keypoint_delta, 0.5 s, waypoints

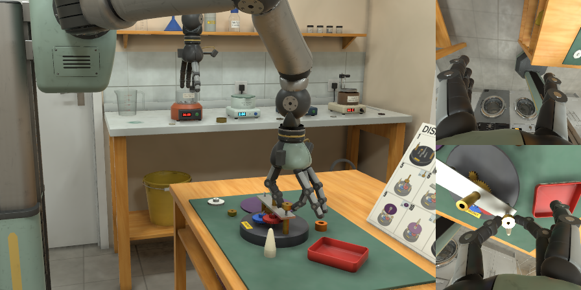R 164 359 1000, -1 100 -1, 82 0 -57, 18, tips 0 -19 144, 23 77 145, 0 16 146, -23 87 141. L -91 155 1671, 0 100 0, 28 0 -96, 126, tips 0 76 145, 23 -74 147, 0 -74 147, -23 -74 147. Base. Camera 1320, 0 22 98, 100 -1 0

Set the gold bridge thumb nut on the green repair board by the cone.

R468475479521500500484500502t500509497i500499500m500486495r500500500 L500500499500500501500499501 B500500500
